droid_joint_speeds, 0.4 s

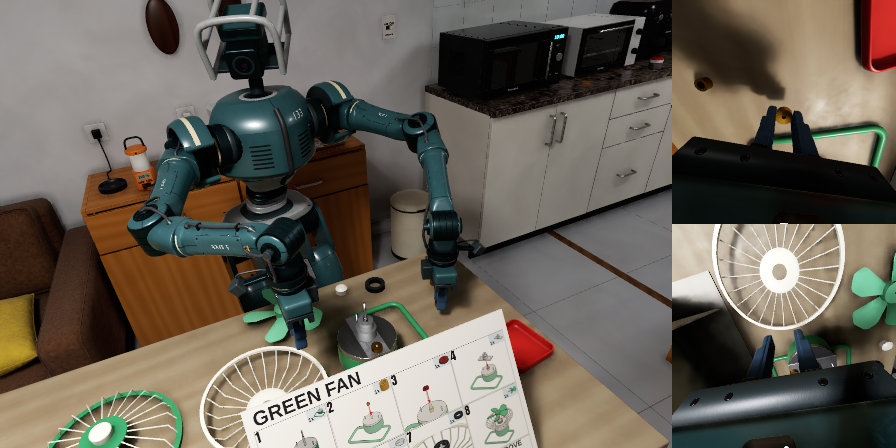R joints 83 34 -74 66 80 -99 136, 581 -249 177, 0 0 -100, -97 25 0, 28. L joints 90 13 -117 55 -73 69 92, 586 121 50, -1 0 -100, 80 -60 -1, 22. Torso joints 416. Base. Camera 1121 -482 759, -72 45 -52, 57 81 -9

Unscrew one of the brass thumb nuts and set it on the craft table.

[-0.02, -0.67, 0.00, -0.58, -0.16, 0.10, 0.47, 0.75, -0.14, 0.00, -0.01, -0.12, -0.03, -0.09, -0.20, 1.00, 0.000, 0.000, 0.000, 0.000]
